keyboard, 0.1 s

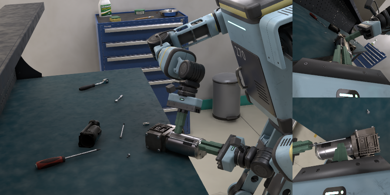R 79 612 1330, -27 90 -34, -81 -2 58, 0. L 155 629 1239, -81 -2 59, 55 -37 74, 7. Base. Camera 697, -2 34 94, 100 5 0

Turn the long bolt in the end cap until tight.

L> a1 i8 l6 z15
